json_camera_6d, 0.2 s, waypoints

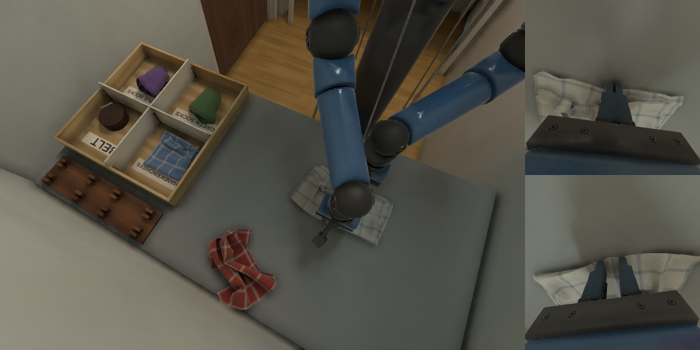R 189 121 717, 7 33 94, -87 -44 22, 23. L 262 25 749, -2 47 88, 85 47 -23, 2. Base. Camera 731, -4 -37 -93
{"right": {"position": [0.189, 0.121, 0.717], "rotation": [-0.483, 0.837, -0.258, -0.873, -0.436, 0.217], "gripper": 0.023}, "left": {"position": [0.262, 0.025, 0.749], "rotation": [0.528, -0.746, 0.405, 0.849, 0.475, -0.232], "gripper": 0.002}, "base": [0.000, 0.000, 0.000]}

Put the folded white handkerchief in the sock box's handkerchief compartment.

{"right": {"position": [0.192, 0.123, 0.719], "rotation": [-0.483, 0.837, -0.257, -0.873, -0.437, 0.218], "gripper": 0.013}, "left": {"position": [0.262, 0.025, 0.749], "rotation": [0.528, -0.746, 0.405, 0.849, 0.475, -0.231], "gripper": 0.000}, "base": [0.000, 0.000, 0.000]}
